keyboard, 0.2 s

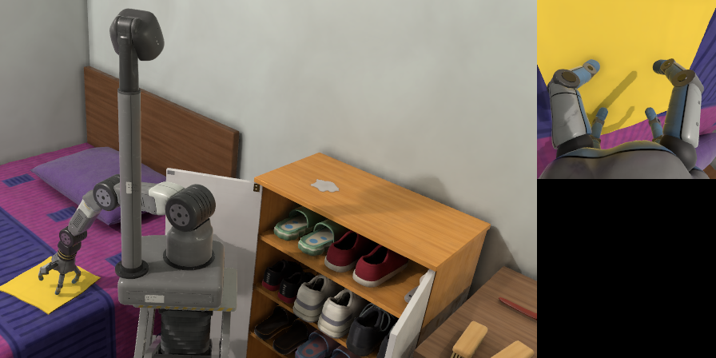R -612 1245 1647, -33 93 18, -25 -27 93, 92, tips 0 -53 123, 52 0 123, 0 52 123, -52 0 123. Camera 1279, 4 44 90, 100 -9 0

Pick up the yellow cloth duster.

> f5
